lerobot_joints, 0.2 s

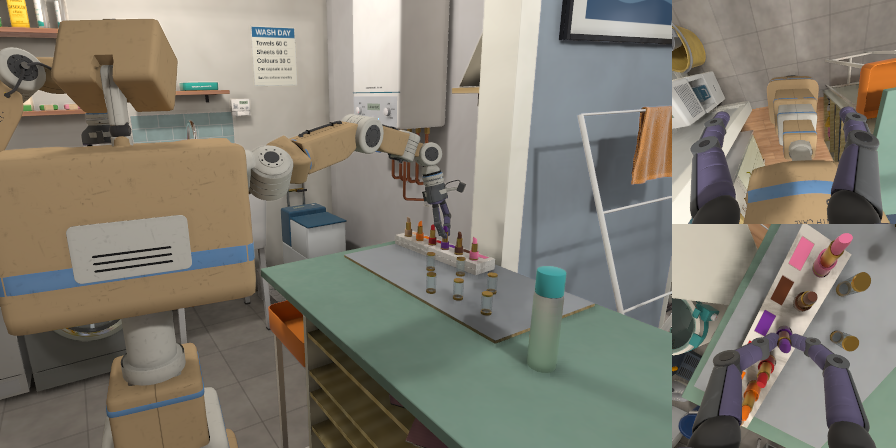R joints -48 118 -31 41 -38 57 -49, 157 -823 92, -20 -17 -97, -63 78 0, 9, tips 0 -13 145, 0 13 145. L joints 144 -12 -128 64 -74 67 -113, 404 71 284, 0 0 -100, 0 -100 0, 126, tips 0 75 146, 0 -74 147. Torso joints 480. Base. Camera -961 -63 501, 90 -34 -27, -36 -93 -2
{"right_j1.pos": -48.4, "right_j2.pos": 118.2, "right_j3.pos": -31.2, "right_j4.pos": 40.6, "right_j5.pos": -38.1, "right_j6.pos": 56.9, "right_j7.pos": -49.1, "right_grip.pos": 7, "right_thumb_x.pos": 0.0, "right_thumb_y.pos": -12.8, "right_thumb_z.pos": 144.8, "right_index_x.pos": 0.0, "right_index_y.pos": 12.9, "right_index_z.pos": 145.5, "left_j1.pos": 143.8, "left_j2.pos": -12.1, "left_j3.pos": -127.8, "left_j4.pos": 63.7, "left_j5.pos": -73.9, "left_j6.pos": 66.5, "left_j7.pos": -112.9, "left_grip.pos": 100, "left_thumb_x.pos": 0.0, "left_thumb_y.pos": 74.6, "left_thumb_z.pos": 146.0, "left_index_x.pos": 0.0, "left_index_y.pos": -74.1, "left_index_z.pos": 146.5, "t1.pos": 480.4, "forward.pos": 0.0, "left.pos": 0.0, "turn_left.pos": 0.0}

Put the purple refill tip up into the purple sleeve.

{"right_j1.pos": -50.1, "right_j2.pos": 117.2, "right_j3.pos": -29.7, "right_j4.pos": 40.7, "right_j5.pos": -36.9, "right_j6.pos": 56.1, "right_j7.pos": -48.0, "right_grip.pos": 0, "right_thumb_x.pos": 0.0, "right_thumb_y.pos": 7.3, "right_thumb_z.pos": 134.6, "right_index_x.pos": 0.0, "right_index_y.pos": -18.2, "right_index_z.pos": 128.3, "left_j1.pos": 143.9, "left_j2.pos": -12.4, "left_j3.pos": -128.0, "left_j4.pos": 63.4, "left_j5.pos": -73.9, "left_j6.pos": 66.9, "left_j7.pos": -113.0, "left_grip.pos": 100, "left_thumb_x.pos": 0.0, "left_thumb_y.pos": 74.6, "left_thumb_z.pos": 146.0, "left_index_x.pos": 0.0, "left_index_y.pos": -74.1, "left_index_z.pos": 146.5, "t1.pos": 480.0, "forward.pos": 0.1, "left.pos": 0.0, "turn_left.pos": 0.0}
